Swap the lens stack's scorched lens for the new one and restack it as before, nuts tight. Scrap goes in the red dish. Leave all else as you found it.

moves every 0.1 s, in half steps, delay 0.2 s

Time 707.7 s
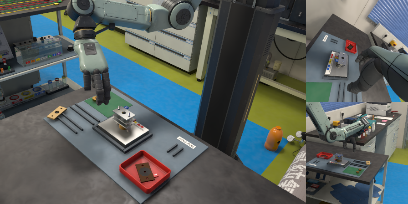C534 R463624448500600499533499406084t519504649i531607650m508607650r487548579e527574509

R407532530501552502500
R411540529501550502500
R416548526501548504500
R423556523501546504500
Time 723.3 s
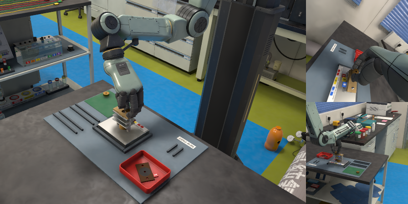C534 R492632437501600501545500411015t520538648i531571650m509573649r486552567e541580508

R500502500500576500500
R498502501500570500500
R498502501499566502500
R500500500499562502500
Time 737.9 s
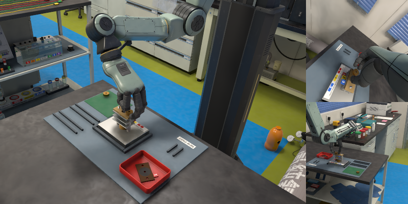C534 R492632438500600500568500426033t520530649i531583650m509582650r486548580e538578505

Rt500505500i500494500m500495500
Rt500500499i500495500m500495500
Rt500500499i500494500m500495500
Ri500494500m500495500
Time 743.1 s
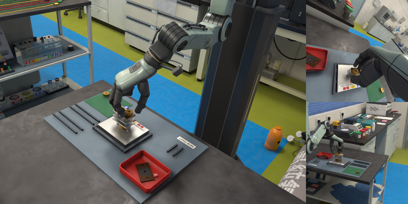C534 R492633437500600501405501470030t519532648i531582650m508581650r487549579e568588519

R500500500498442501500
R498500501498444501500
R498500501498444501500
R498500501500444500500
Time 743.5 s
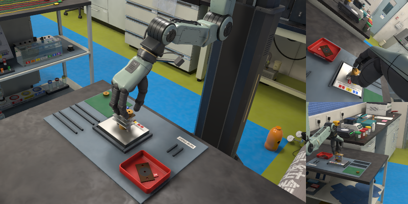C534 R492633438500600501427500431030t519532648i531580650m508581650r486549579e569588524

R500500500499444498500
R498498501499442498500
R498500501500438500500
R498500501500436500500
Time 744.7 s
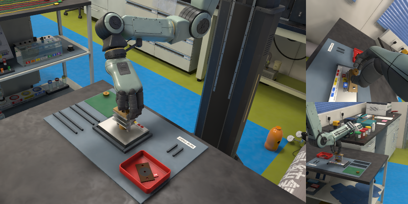C534 R492633438500600499546499411030t519532648i531580650m508581650r486549579e545582510

R499500498t500502500i500496500m500496500
R501500496t500504500i500495500m500495500
Ri500495500m500495500
Rt500503500i500495500m500495500
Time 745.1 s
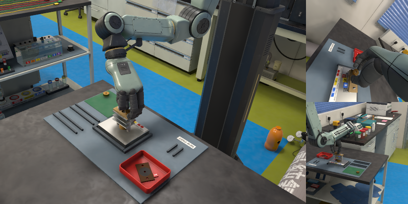C534 R492632437500600500547500412027t519532648i531578650m508578650r486549579e544582510

Rt500503500i500495500m500495500
Rt500498500i500495500m500495500
Ri500495500m500500499
Ri500495500m500501499
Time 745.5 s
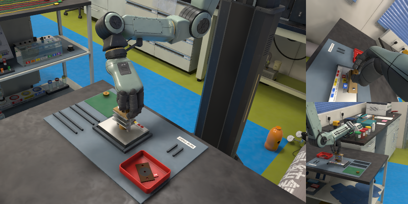C534 R492632437500600500547500412018t519535648i531572650m509574650r486549579e544582510

Rt500504500i500498499m499497499
Rt501511498i499496498m499493498r500500498
Rt501517496i498493497m499490497r500500496
Rt501514496
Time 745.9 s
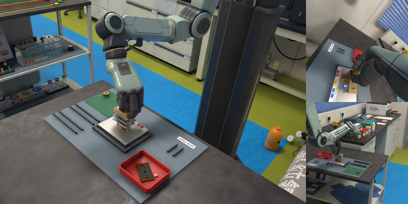C534 R492632437500600500547500412017t519535648i531569650m508573650r486549579e544582510

R500500500500522500500t501510497i499494498m500493497r500500497
R498500501500556500500r500500497
R498500501500576500500t501512497m500492497r500500497
R500500500500576500500t503513497i498493498m500491497r500501497
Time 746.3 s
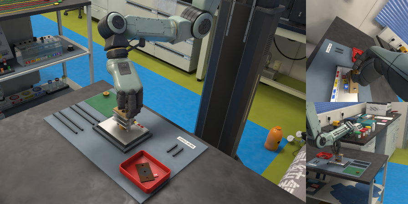C534 R492633437500600500535500406015t519537648i531568650m508572650r487549575e546583511

R500500500501568502500t504515496i498493497m499490496r500501497
R498500501501566502500r500501497
R499500502499564502500t505514496m499489495r500501497
R499500502499560502500t506514496
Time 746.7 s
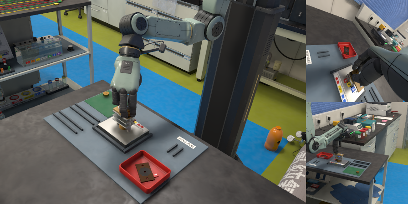C534 R492633437501600501480501402013t517538648i531568650m508572650r486550571e559587518

R499500502500556500500
R499500502500556500500i498492497r500501499
R499500502501558502500
R501500502501558502500
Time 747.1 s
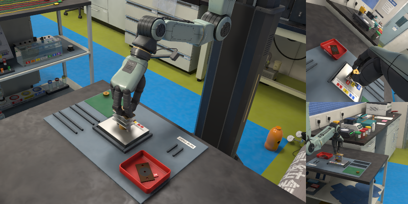C534 R492633437501600500439500421013t517538648i531569649m507572650r486551568e567588523

R501500502502556499500
R499500502502556499500
R499500504502560499500
R499500504502564499500
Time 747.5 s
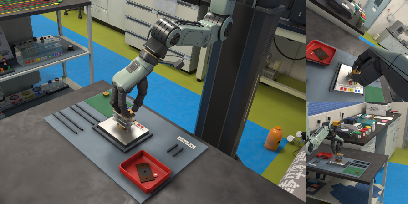C534 R492632437500600500414500449013t517538648i531568649m507572650r486552568e569588523

R499502504502566499500t507514496
R501502504502570499500
R501502504502576499500
R502502506502580499500t509514496m500489495
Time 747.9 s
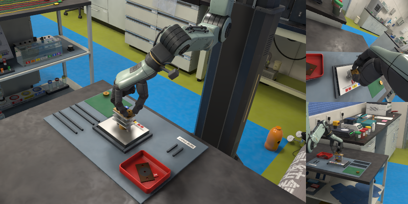C534 R492632437500600499400500500013t516538648i532568649m508572650r486552568e566587516

R502500506504562499500
R502500506504530499500
R504502507t506515496m499487495
Rt501514496i498494498
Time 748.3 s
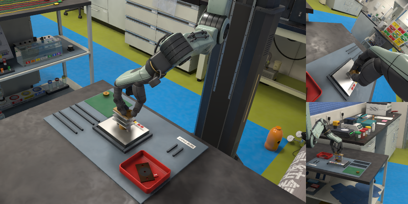C534 R491632436499600499411499546012t522538648i531567649m508573650r486552568e561584503

hold
Rt500506498i499497499m500494497
R506504507t500499500i500500499m500500499
R506504507501500498500i500501500m500501500
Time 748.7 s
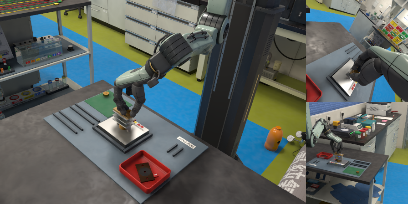C534 R491632436499600499412499547012t523539648i531567649m508572651r486552568e560584502

Rt500499500
R504502505i499500500m500501500
Rt500499500i499500499
Rt499495500i500504499m500506499r500499501
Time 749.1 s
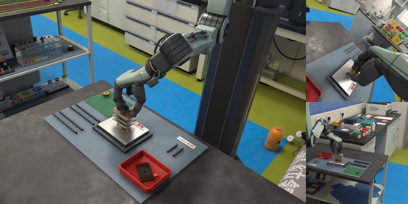C534 R491632437499600500412499548017t523536648i532570650m508574651r486552568e560584502

Rt498489500i500513499m500509499r500498506
R502498501t497490501i500515500r500497508
R502490501t497496501i499510501m500504500r500498508
R500480500t498501500i499502501r500499506
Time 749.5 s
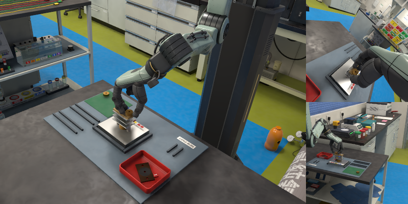C534 R492632437500600500412500548032t522529648i531579649m508581650r487550571e560584502

R499470498t499503500
R493468512500486500500
R484472538500464500500r500500501
R476480556500450500500
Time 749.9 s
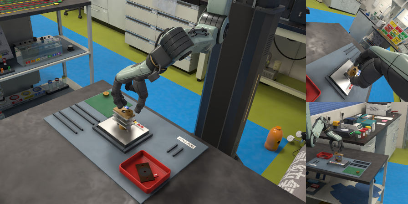C534 R492627437500600500411500546037t520528649i530584650m508583650r487548579e560584502

R474490563500444500500
R474498563500442500500
R473504559500444500500
R476506555500446500500
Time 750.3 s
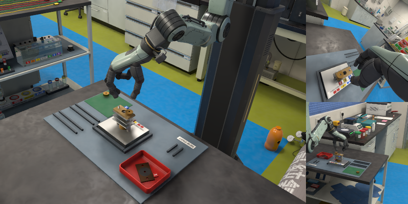C534 R486624450501600500400501509036t519529649i530584650m508583650r487548579e565587516

R477508552501450502500
R479510550499454502500
R479510550498454501500
R479510550500456500500
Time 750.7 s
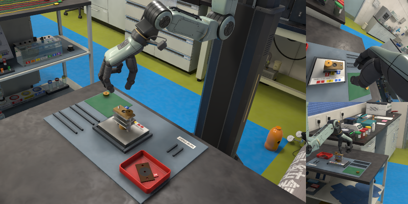C534 R481625460501600501404501473036t519529649i530584650m508584650r487548579e572589527

R478512548501456502500
R479516545501456502500
R480516547500456500500
R479518550502454499500
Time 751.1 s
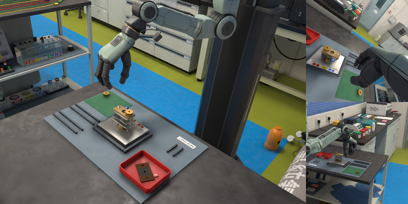C534 R476628472500600500421500439036t519529649i530584650m508584650r487548579e574589530

R477522550502452499500
R475528553500450500500
R476536555500448500500
R476544555500448500500
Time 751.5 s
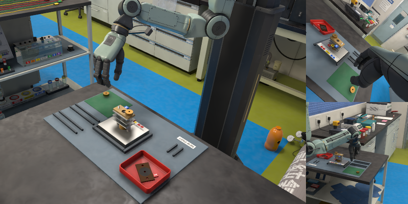C534 R471632483501600500448500415036t519529649i530584650m508584650r487548579e567588528

R479550545502456501500
R486554533502468501500
R493544519502482499500
R498530507
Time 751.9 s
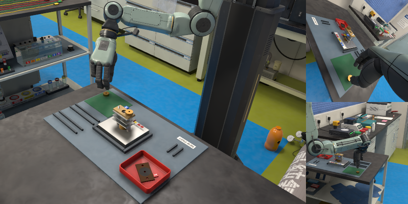C534 R466643494500600500481500402036t519529649i530584650m508584650r487548579e554587529

R501514502
R502504499
hold
hold
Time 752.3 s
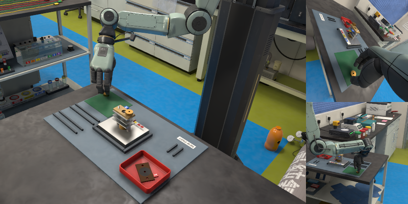C534 R466648496500600500486500401036t519529649i530584650m508584650r487548579e550586529

R498516501t500501500m500499500
R496532499t500505500i500496500m500496500
R498528501
R500516500t500505500i500496500m500495500
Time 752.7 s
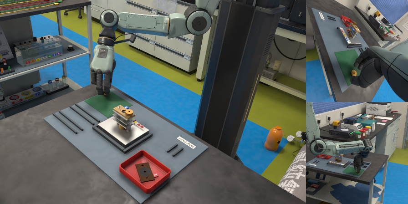C534 R466651496500600501486501401035t520529649i530584650m508583650r487548579e550586529

Rt500504500i500496500m500496500
R502502499t500504500i500496500m500495500
Rt500504500i500496500m500495500
Rt500504500i500496500m500495500
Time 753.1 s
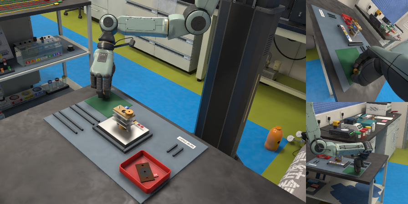C534 R465654496500600500486501401023t520535649i530578650m508577650r487548579e549585529

Rt500499500i500496500m500501500
Ri500496500
Ri500496500
Ri500495500
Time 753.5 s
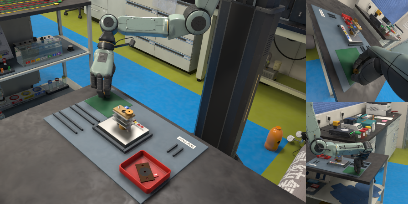C534 R465654495500600500486501401019t520536649i530573650m508575650r487548579e549585529

Rt500502500i500500499m500499500
Rt500507498i500499499m500497499r500500499
Rt500508498r500500496
R500498500
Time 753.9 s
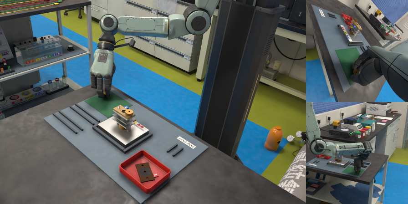C534 R465654496500600501486501401018t520536649i531571650m508575650r487548579e550585529

R500488500i499497499m500497499r500500496
R499474498t501507498i499496499m500496498r500500497
R504452491498494501500r500500497
R507434479500484500500r500501497
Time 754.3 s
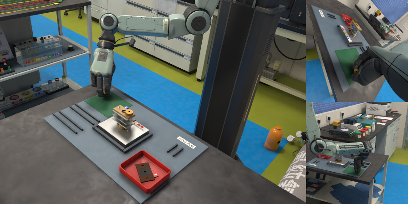C534 R465652495500600501486501401016t520538648i531571649m508575650r487548575e550586529

R513430459500470500500t501508498m500496499r500501497
R519434441499458498500t501509498i499495499m500495499r500501497
R522444431499448498500t501511497i499495498m500494498r500501497
R523454425500444500500r500501498
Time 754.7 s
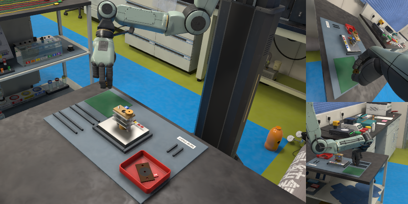C534 R468639489499600500503500400016t520538648i530571650m508575650r487549571e548585528

R526464422499442498500i499495498r500502498
R527470420499440498500
R527478418499440498500
R527484418499440498500
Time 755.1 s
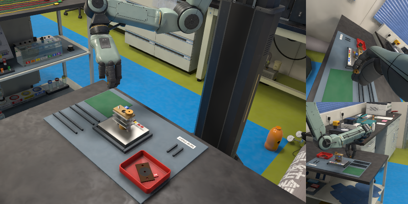C534 R473629473499600500544501410015t520538648i530570649m509575650r486551568e539582521

R525488420499440498500
R525494425499444498500
R522504436500452500500
R517510450498464501500
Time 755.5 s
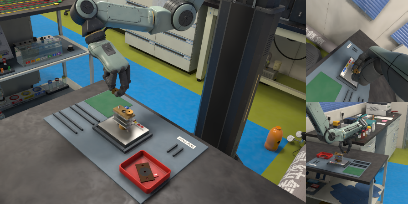C534 R479626455500600501580500439015t520538648i530570649m509575650r486552567e529576509

R510514470498478499500
R503514489500490500500
R501508498
R501502502t500509498i500496499m499495498
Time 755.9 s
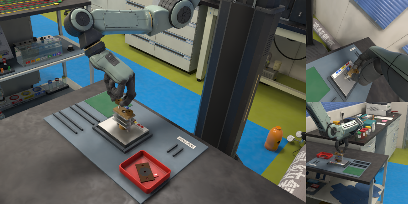C534 R483629446500600500592500460015t520538648i530570649m509575650r486552567e525570499

Rt500507498i500497499m499496498
R500500500
hold
R499500502499500498500
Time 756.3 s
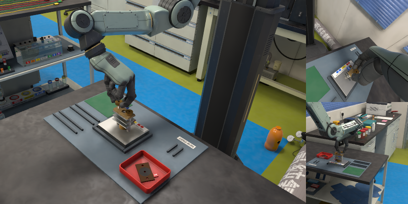C534 R483629446500600500592500461015t520538648i531570649m508574649r486552567e525570499

R497502505501500498500
R499504504
R501504502
R500508500
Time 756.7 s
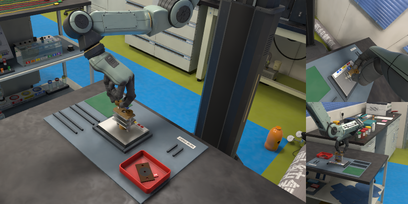C534 R482630446501600501592500461015t520538648i531570649m508574649r486552567e524569499

R500510500
R500508500
hold
hold
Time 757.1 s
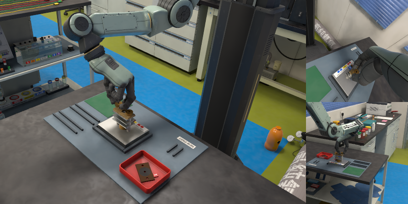C534 R482631446501600501592500461015t520538648i531570649m508574649r486552567e524569498

hold
R500502500
R500504500500506500500
R500504500500538500500
R500502500500570500500
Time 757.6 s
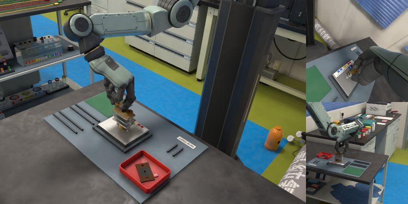C534 R482632446501600501592500461015t520538648i531570649m508575649r486552567e524569499

R502500499500584500500t500509498i499496499m500495498
R502502499498590501500t501510498i499495499m500494498
R502502499498590501500
R500500500498586501500
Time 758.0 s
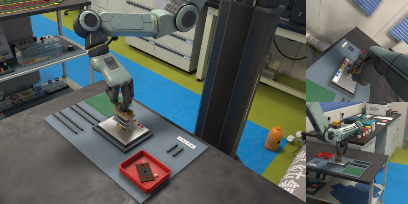C534 R483632446502600501566500425015t519538648i531570649m508575649r486552567e533576507

R499502498500582500500t502511497
R501502498500578500500
R502502499499572502500
R500500500499568502500
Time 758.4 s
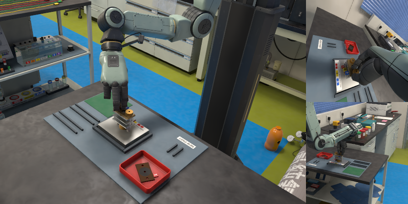C534 R483632446502600500514500401015t519539648i531570650m508575649r486552567e550585517

R499498498501562502500
R499496498500560500500
R500494500500558500500
R500494500501538502500
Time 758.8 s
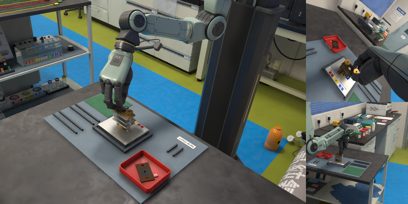C534 R483632446501600499455500411015t519539648i531570650m508575649r486552567e562588522

hold
hold
R498498501501500502500t502509498
R496500499502500501500t501504499i499498499m500498499
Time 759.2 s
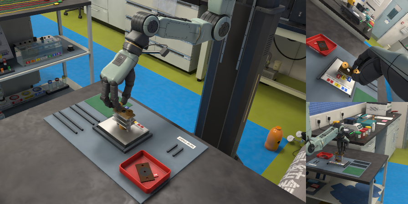C534 R483632446501600499432500427015t519539648i531570650m508575650r486552567e567588524

R496502499t499500500i500501500m500501500
Rt499500500
Ri500501500m500502500
R498500499t500500499i500501500m500502500
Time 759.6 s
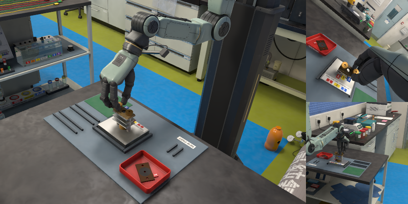C534 R483632445500600500432500427017t520537649i531571650m508575649r486552567e566588523

R497498480t500499499i500503500m500503500
R495494460t499495499i500508500m500506500r500499502
R493494458t500496499i500510500m500507500r500499506
R489498468t501501499m500504500r500499506
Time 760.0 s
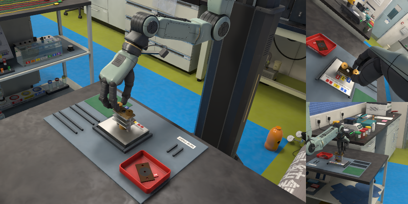C534 R482632444500600500432500427024t519532649i531573650m508577649r486552567e565588522

R483500478r500499507
R476500490t499506499r500499506
R471500502t498507499r500498505
R472502512t495506499r500499503
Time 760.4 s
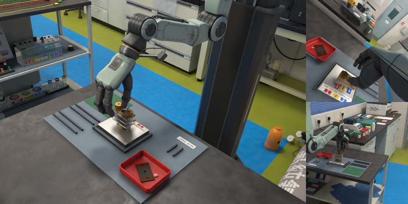C534 R480631437500600500432500427040t521524649i531582650m508583649r487550574e561587518

R473502522t491506499
R479504531t490501500
R494504531t493498500
R506504528t496496501
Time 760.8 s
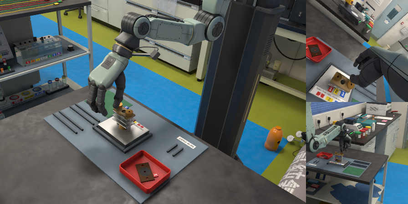C534 R475631437500600500432500427031t524532648i531583650m508583649r487548579e558586517

R515500517t501497501
R524500510t503498501
R527502499
R528502488t504498501
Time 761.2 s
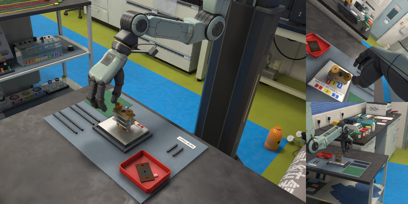C534 R475631444500600500432500427033t516531648i531583650m508583649r487548579e560587520

R525502478t507499501
R521504471
R510504468t510504500
R496504470t508507499
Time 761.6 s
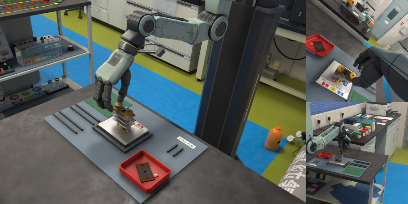C534 R480631443500600500432500427038t513525649i531583650m508583649r487548579e563588521

R483502478t504508499
R476502490t500504499
R474498503t496500500
R476500511
